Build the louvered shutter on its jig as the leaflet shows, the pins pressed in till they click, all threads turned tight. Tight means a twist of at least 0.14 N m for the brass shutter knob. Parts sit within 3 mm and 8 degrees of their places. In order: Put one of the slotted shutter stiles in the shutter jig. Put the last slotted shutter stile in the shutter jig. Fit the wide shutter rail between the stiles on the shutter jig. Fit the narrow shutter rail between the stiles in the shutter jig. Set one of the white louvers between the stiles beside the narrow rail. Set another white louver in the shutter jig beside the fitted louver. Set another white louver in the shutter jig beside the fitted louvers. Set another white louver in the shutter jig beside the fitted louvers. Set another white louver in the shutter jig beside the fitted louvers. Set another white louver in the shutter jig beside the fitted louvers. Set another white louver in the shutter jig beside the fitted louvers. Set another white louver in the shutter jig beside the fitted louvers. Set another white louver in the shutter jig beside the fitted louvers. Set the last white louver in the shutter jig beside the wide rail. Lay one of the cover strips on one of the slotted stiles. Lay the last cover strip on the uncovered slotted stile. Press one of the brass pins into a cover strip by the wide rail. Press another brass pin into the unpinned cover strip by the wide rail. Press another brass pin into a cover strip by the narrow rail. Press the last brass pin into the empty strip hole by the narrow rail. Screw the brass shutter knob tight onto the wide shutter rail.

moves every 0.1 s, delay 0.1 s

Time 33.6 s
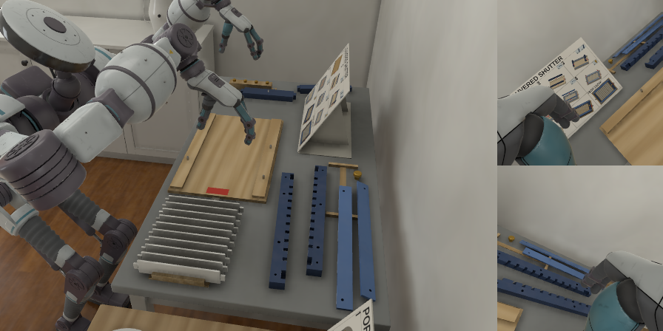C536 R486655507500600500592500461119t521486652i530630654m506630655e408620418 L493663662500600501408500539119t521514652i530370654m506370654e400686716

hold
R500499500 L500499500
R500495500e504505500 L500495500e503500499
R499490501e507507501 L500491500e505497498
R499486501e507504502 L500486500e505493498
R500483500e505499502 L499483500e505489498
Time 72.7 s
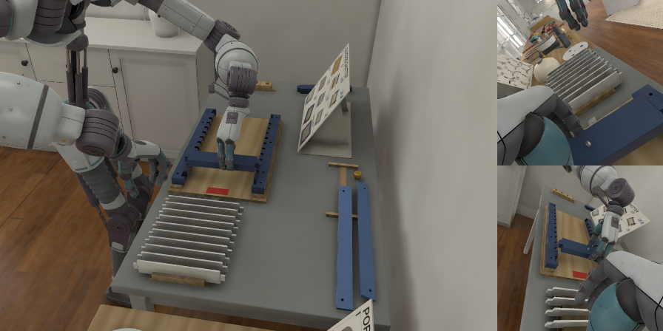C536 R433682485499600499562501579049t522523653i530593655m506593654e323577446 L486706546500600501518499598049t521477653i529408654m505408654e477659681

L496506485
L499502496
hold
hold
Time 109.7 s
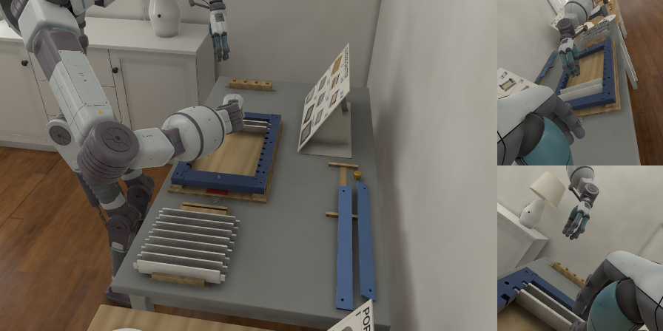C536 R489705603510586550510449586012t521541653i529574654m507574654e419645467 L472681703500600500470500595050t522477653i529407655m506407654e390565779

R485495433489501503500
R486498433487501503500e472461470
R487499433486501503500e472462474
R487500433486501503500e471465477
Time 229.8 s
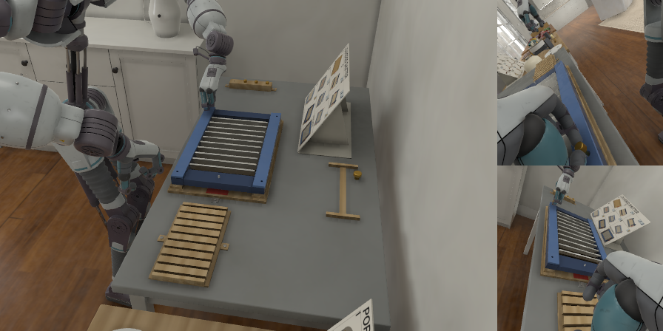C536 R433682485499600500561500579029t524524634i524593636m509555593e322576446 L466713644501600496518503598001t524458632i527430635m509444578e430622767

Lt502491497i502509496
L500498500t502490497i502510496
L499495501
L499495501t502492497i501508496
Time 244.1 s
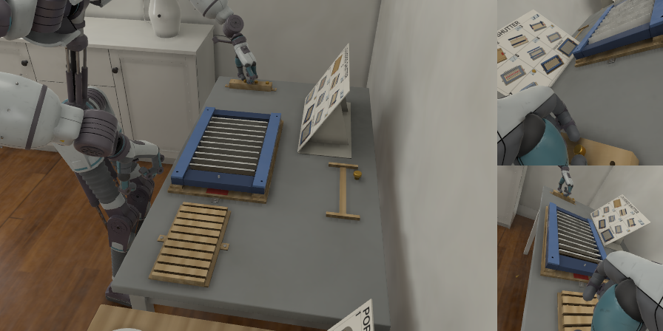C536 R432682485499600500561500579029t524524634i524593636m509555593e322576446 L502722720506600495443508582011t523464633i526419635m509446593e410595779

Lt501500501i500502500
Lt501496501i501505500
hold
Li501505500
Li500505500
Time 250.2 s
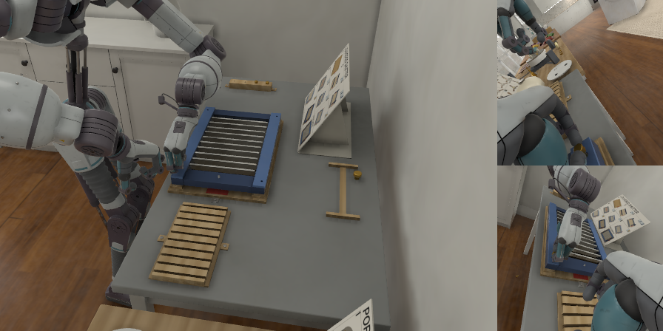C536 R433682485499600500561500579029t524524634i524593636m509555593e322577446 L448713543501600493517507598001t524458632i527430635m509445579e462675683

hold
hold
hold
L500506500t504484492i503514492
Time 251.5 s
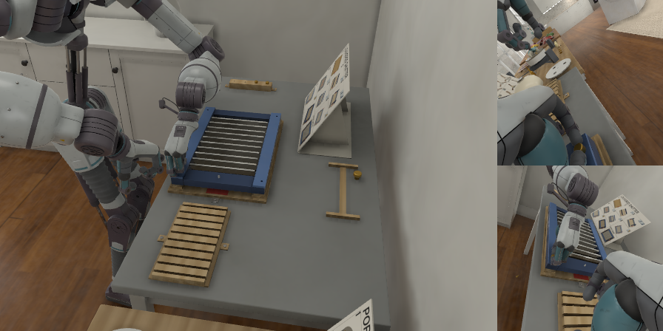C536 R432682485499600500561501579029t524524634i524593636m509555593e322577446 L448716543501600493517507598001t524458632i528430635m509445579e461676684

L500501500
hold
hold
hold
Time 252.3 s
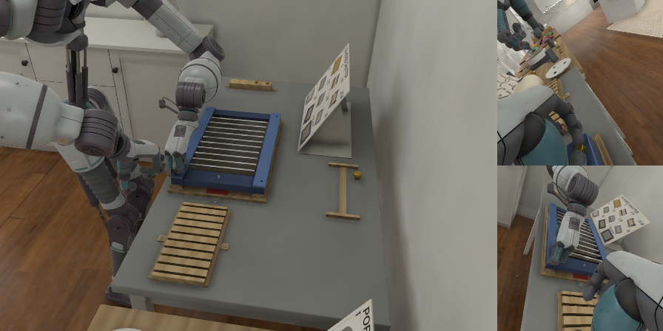C536 R433682485499600500561500579029t524524634i524593636m509555593e322577446 L448716543501600493517506598000t524458633i531430636m509445579e461676683

Lt501501500i499499500
Lt501501500i499499500
Lt501503500i499497500
Lt501508501i498490500m500501504
Lt502509502i498488500m500501508
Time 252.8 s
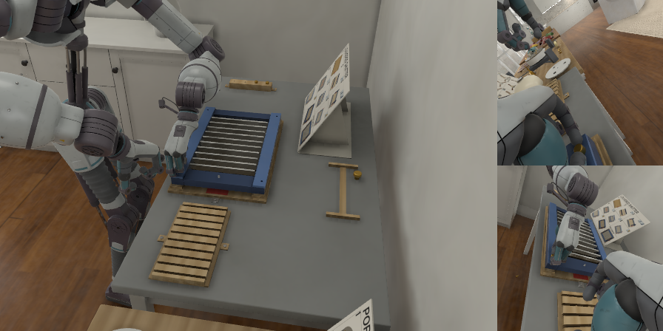C536 R433682485499600500561500579029t524524634i524593636m509555593e322577446 L448716543501600493517506598004t523460632i528428635m509445579e461676684

Lt501509501i498489500m500502509
L500500501i499496500m500500508
L501491503i500502500m500500506e506495502
L503480507
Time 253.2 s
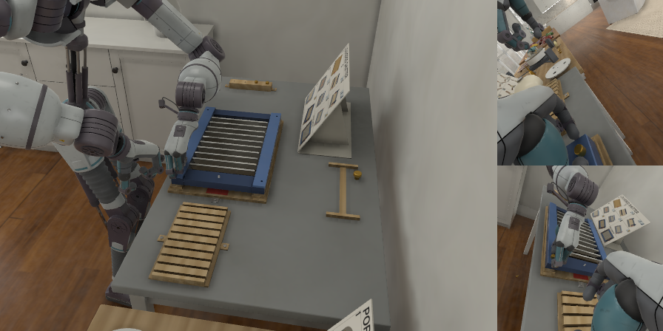C536 R433682485499600500561500579029t524524634i524593636m509555593e322577446 L448716543501600494517506598017t525468632i526416635m509447588e461676684

L509479522t500498501m500500502
L514487538500499500500t499495500
L519494554500497501500t500494500m500500501
L522496562500496501500
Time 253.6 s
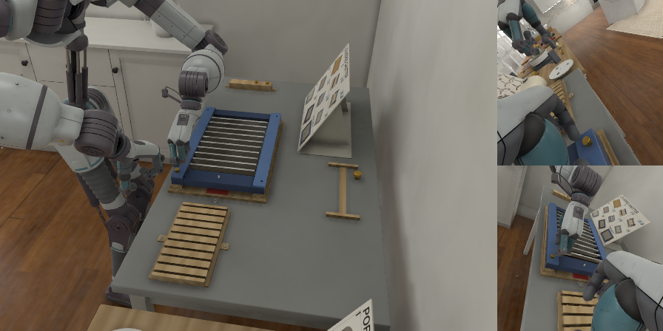C536 R433682485500600500561500579029t524524634i524593636m509555593e322577446 L450709549501600493517506598017t525469634i526419635m509446592e464671692

L524498565500495501500t500498500
L524500565500493500500
L524501565500491500500
L524501565500490500500
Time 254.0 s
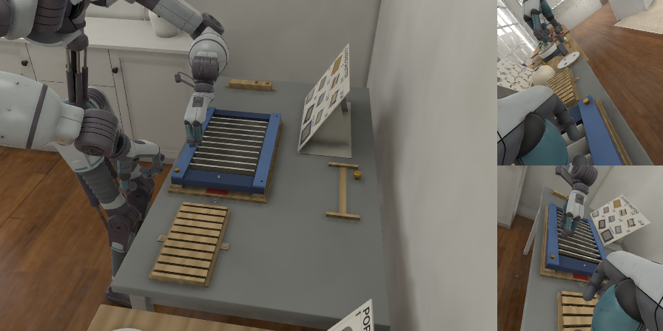C536 R433682485500600500561500579029t524524634i524593636m509555593e322577446 L461708577501600493509507599011t524464633i526419635m509446593e458662719

L524500564500490501500e474464558
L524501565500489501500e473461554
L524500565500489501500e470459550
L524501565501489500500e468459546
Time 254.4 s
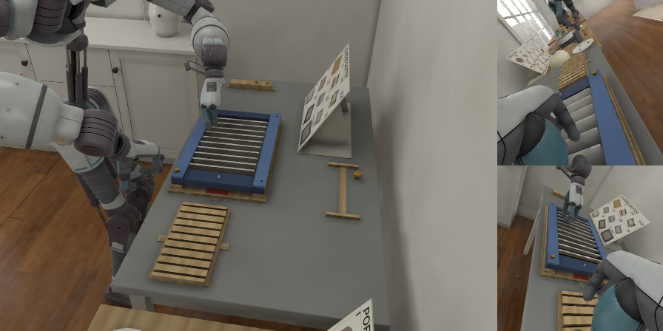C536 R433682485500600500561500579029t524524634i524593636m509555593e322577446 L471707604502600492495508600011t524464633i526419635m509446593e447647744

L524500565501489500500
L523502565500489500500
L524501565500489500500
L524501565500489500500
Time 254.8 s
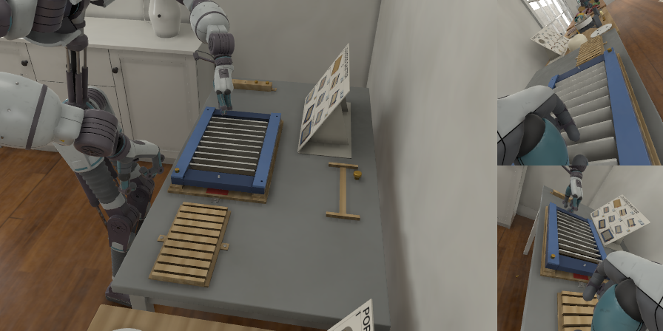C536 R433682485499600500561500579029t524524634i524593636m509555593e322577446 L481707631503600493479508597011t524464633i526419635m509446593e434630762

L525500565500489500500
L524500565500490500500
L523501565500489501500
L524501565500489500500
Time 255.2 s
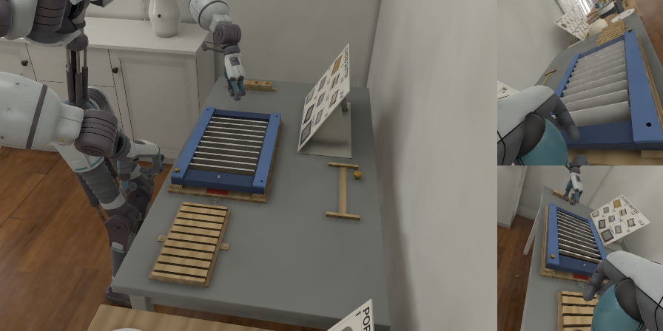C536 R433682485500600500561500579029t524524634i524593636m509555593e322577446 L491707657504600493465508593011t524464633i526419635m509446593e422613772

L524501565501490500500
L524501565501490500500
L524503565500491500500
L524505565500493500500
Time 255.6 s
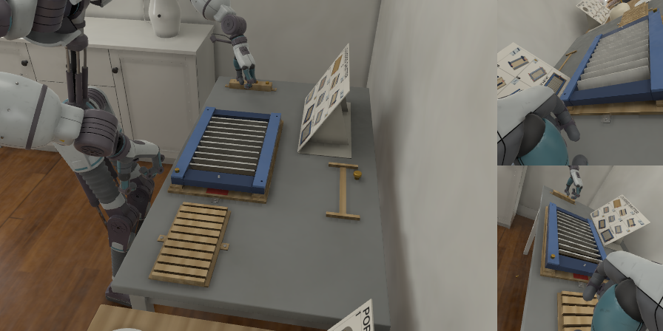C536 R433682485500600500561500579029t524524634i524593636m509555593e322577446 L501707684505600493451508587011t524464633i526419635m509446593e414601777

L523509565501495500500
L522513561501496500500
L516521546
L510527529
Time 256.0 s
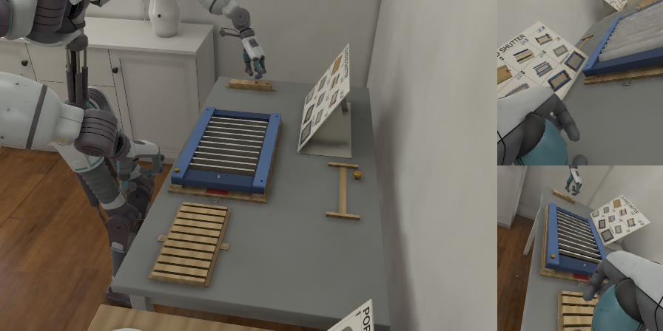C536 R433682485500600500561500579029t524524634i524593636m509555593e322577446 L511710710505600493444509583011t524464633i526419635m509446593e412597778

L504528513
L501525504
L500515500
hold
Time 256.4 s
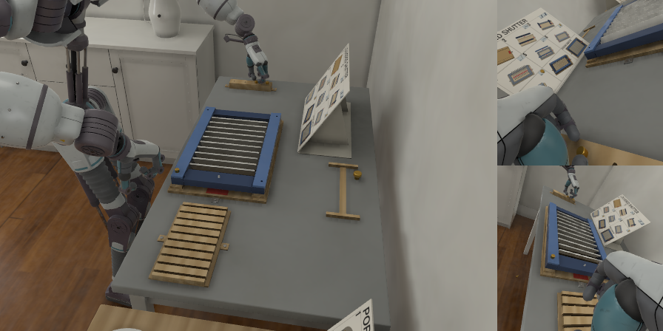C536 R433682485499600500561500579029t524524634i524593636m509555593e322577446 L514720718505600493444509582011t524464633i526419635m509446593e414604777

L499504499
hold
Li500502500
Lt500498501i500505500
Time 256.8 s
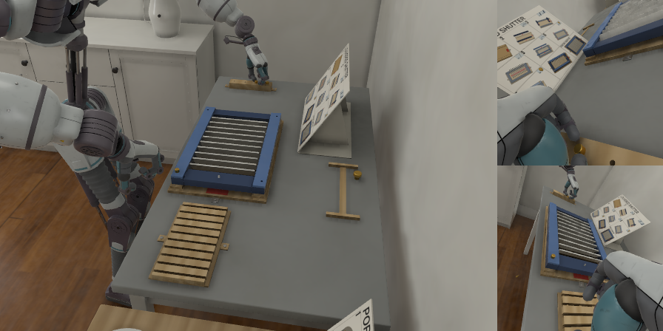C536 R432682485499600500561500579029t524524634i524593636m509555593e322577446 L514722718505600494444508582010t524463632i526419635m509446593e414605776

hold
Lt500498501i501505500
Lt500498501i500505500
Lt500498501
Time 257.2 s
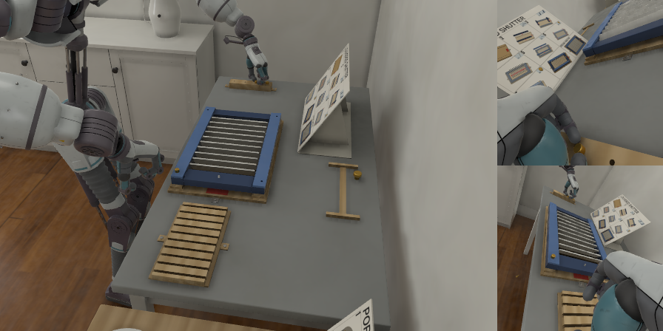C536 R432682485499600500561500579029t524524634i524593636m509555593e322577446 L514722718505600494444508582007t524462632i526423635m509446593e414604776

Lt500498501i500505500
Lt500497501i500504500
Lt500501501i500500501
Lt501497499i501502498m500500499
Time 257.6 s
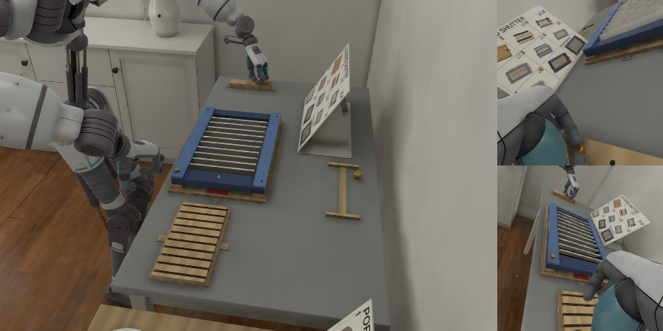C536 R432682485499600500561500579029t524524634i524593636m509555593e322577446 L514722718505600494444508582003t524460632i527429635m509446593e414604776

Lt501493497i501506496m500500496
Lt502490496i502509495
L500501499t501491497m500500496
L500497499t501491497i501509496m500500496
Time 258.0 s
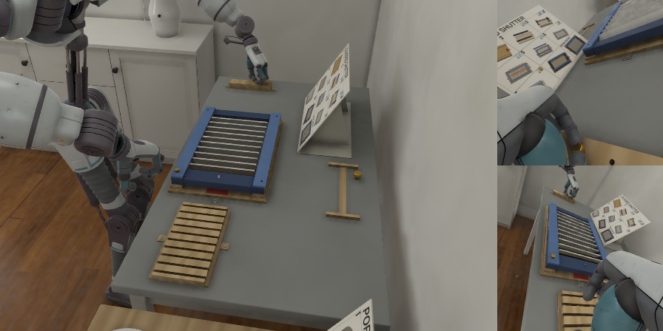C536 R432682485499600500561500579029t524524634i524593636m509555593e322577446 L514722718505600494444508582001t524459631i527429634m509446590e414605776

L500492499t501490497i501509496m500500496
L500482499i502510496m500500496
L500474498m500500496
L502470491
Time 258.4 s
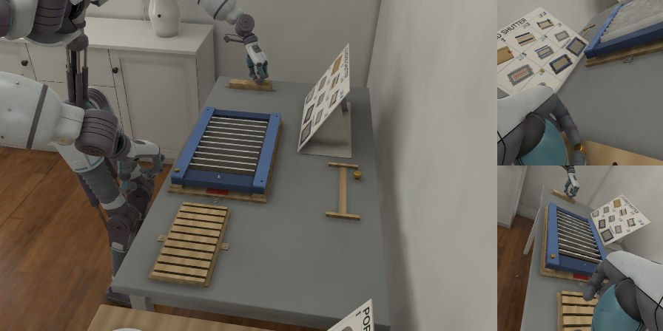C536 R433682485499600500561500579029t524524634i524593636m509555593e322577446 L514720718505600494444508582000t524459632i527430634m509446585e414602777

L506470481t502490496m500500496
L512475462499501500500
L517482447499502500500e517515494
L519490437500504500500m500498498
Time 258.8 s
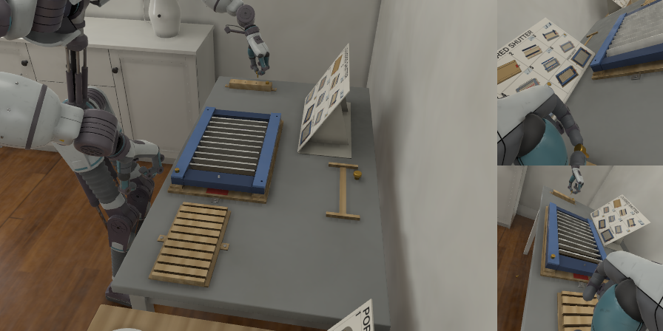C536 R432682485500600500561500579029t524524634i524593636m509555593e322577446 L516707710506600493444509582000t524459632i528430635m509446580e413599777

L521493433500506500500
L520496432500508500500
L519499434500509500500
L518499434500509500500e540533474
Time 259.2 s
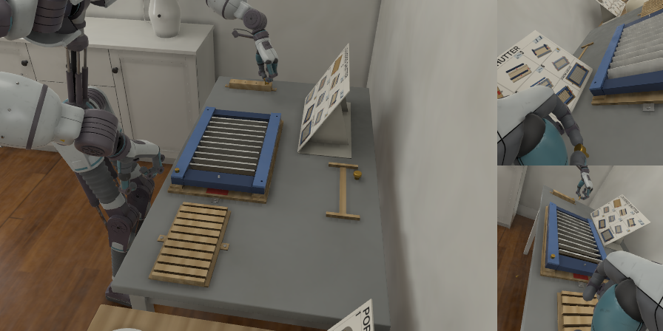C536 R433682485499600500561501579029t524524634i524593636m509555593e322577446 L524704684504600493451508587001t524459632i528430635m509444578e425611772

L517500433499510500500e541530471
L514500432499510499500
L511501432500511499500
L508500432500511500500
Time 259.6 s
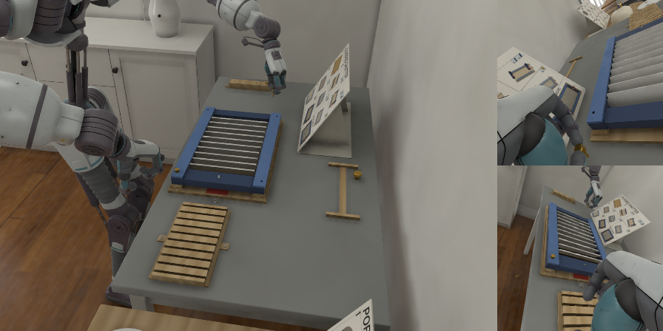C536 R433682485499600500561501579029t524524634i524593636m509555593e322577446 L530704656503600492463509593001t524459632i528430635m509444578e442625760

L505499432500510500500e538522461
L502500432500510500500e536519460
L499500431500510499500e535518458
L496500431500510499500e533517456
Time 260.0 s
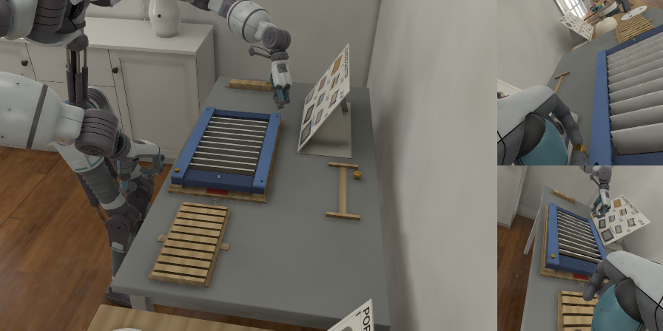C536 R433682485499600500561501579029t524524634i524593636m509555593e322577446 L532704628502600492478508597001t524459632i528430635m509444578e457634743

L494501432500511500500e531516454
L492499432500511500500e529514453
L489500433500510500500e526513452
L486500433500510499500e524511451
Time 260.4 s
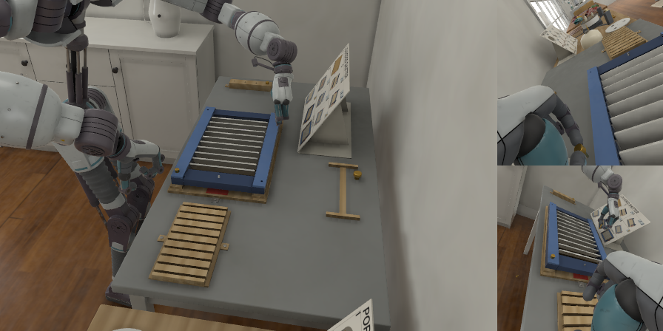C536 R433682485499600500561501579029t524524634i524593636m509555593e322577446 L530704600501600492493508599001t524459632i528430635m509444578e470641724

L486499433499510499500e522509449
L485500433499510500500t503489496i501509495e521509446
L486501434500509500500e519508444
L487500433500507500500e516506443
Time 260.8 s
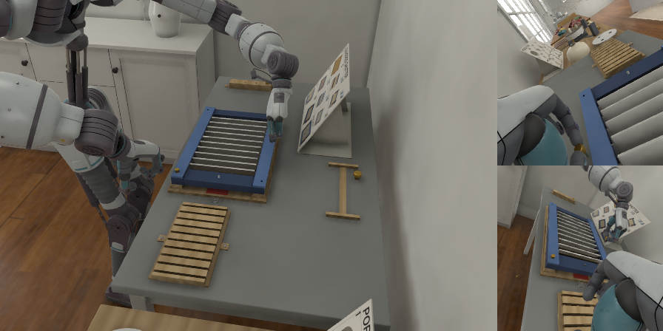C536 R433682485499600500561501579029t524524634i524593636m509555593e322577446 L524704572500600492507508599001t524459632i528430635m509444578e480645702

L486501433500506499500e513505442
L486502435500504499500e510505443
L486505440499503500500e506505447
L490508454499501500500
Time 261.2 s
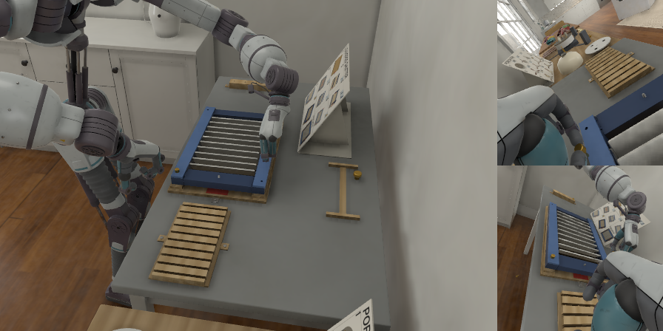C536 R433682485499600500561501579029t524524634i524593636m509555593e322577446 L518705545499600493516507598001t524458633i528430635m509444578e485647678

L494510470
L497509487
L499503496
hold
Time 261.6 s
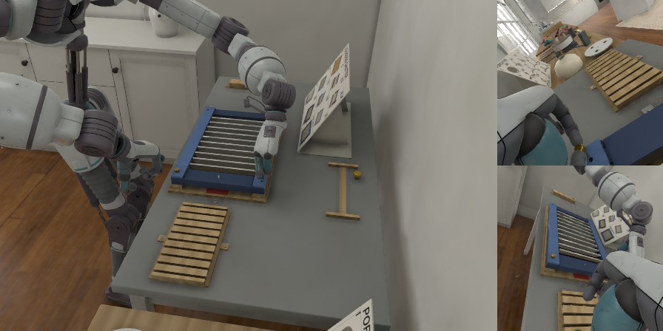C536 R433682485499600500561500579029t524524634i524593636m509555593e322577446 L515708531499600493517508598001t524458633i528430635m509444578e485649665

hold
hold
hold
L501502501
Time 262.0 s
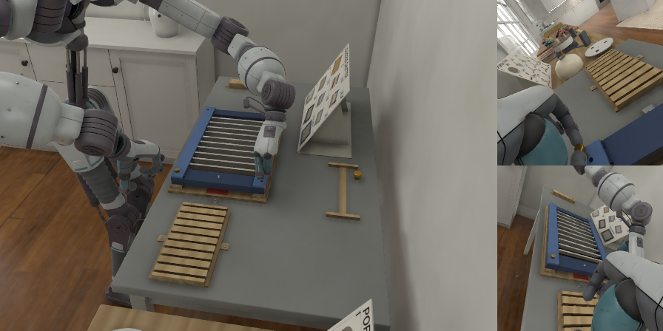C536 R433682485499600500561500579029t524524634i524593636m509555593e322577446 L515708531499600492517508598001t524458633i528430635m509444578e485649665

L501505502
L500507502
L500506501
L500505500
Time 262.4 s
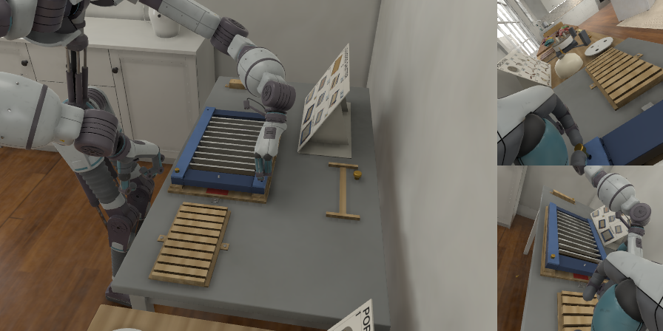C536 R433682485499600500561500579029t524524634i524593636m509555593e322577446 L515710531499600492517508598001t524458633i528430635m509444578e485650665

L499504500
L498503500
L499502501
hold
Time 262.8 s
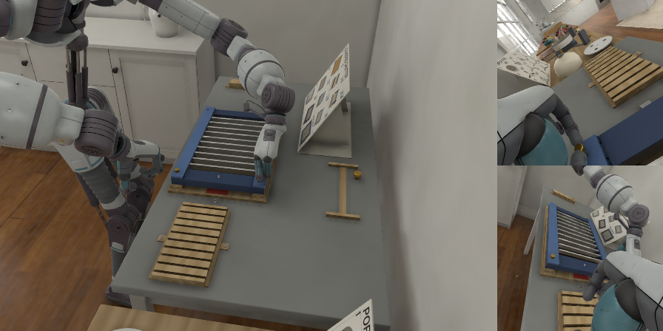C536 R433682485499600500561500579029t524524634i524593636m509555593e322577446 L515712531499600492517508598001t524458633i528430635m509444578e484651665

hold
hold
hold
L500502500
L500503500
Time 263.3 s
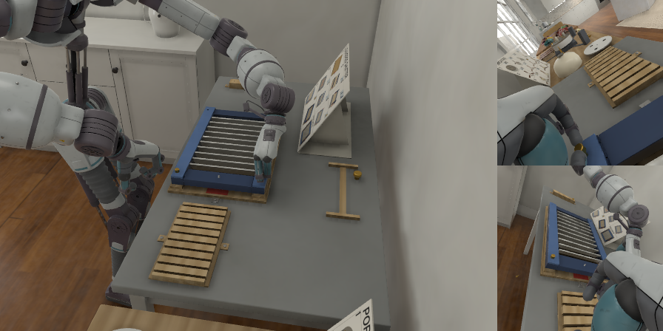C536 R433682485499600500561500579029t524524634i524593636m509555593e322577446 L515712531499600492517508598001t524458633i528430635m509444578e484651665

L499504500
L499505500
L500505500
hold
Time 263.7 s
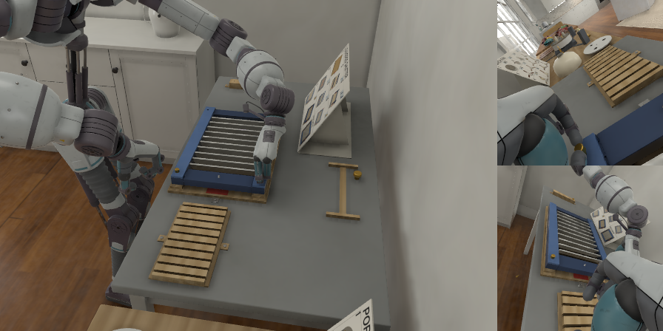C536 R433682485499600500561500579029t524524634i524593636m509555593e322577446 L514713531499600492517508598001t524458633i528430635m509444578e484652665

hold
hold
L500504500t503487494i501511494m500500501
L500508500t504481490i503517490
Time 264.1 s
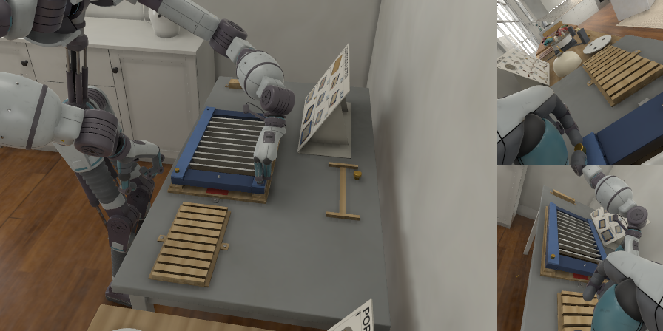C536 R433682485499600500561500579029t524524634i524593636m509555593e322577446 L515714531499600492517508598001t524458633i528430635m509444578e484652665

L500510500t504479489i504518489
L500512500t503478489i504519489
L500513500
L500511500t502479490i505520488m500500499
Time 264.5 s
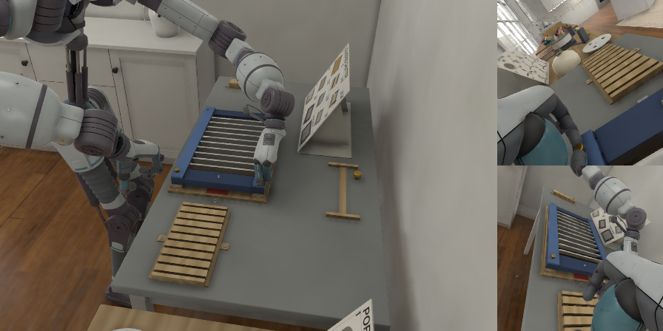C536 R432682485499600500561501579029t524524634i524593636m509555593e322577446 L515716531499600492517508598001t525458632i527430635m509444579e483653664

hold
L500510500
L500506500
L500502500
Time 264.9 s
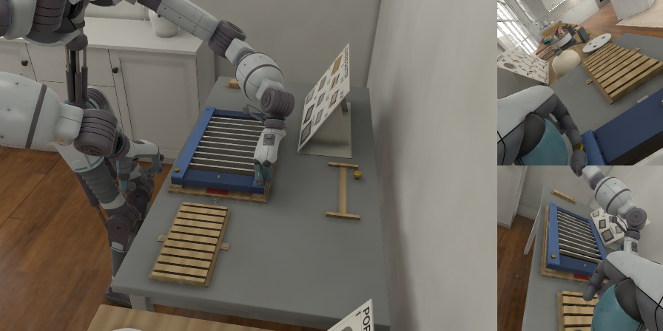C536 R432682485499600500561501579029t524524634i524593636m509555593e322577446 L515716531499600492517508598001t525458632i527430635m509444578e483653664

L500501500
hold
hold
hold
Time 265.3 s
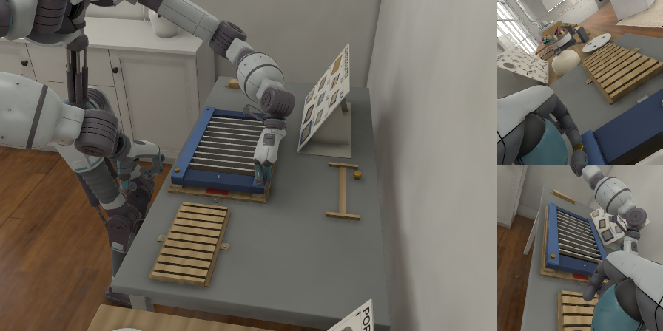C536 R433682485499600500561500579029t524524634i524593636m509555593e322577446 L515716531499600492517508598001t525458633i527430635m509444578e483653664

Lt501484492i503516491
Lt500494498i501506498
Lt500501500i499500500
Li497499500
